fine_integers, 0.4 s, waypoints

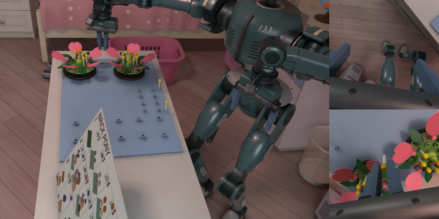R 460 -421 185, -1 1 -100, 63 -78 -1, 11. L 409 252 257, 0 0 -100, 0 -100 0, 110. Base. Camera 1157 624 858, -57 -55 -61, -74 66 10
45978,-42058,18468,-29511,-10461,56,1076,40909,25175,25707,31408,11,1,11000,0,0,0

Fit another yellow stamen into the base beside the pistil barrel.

50026,-53267,19402,-29011,-12124,29,0,40931,25181,25718,31411,11,-8,11000,-7,-9,1
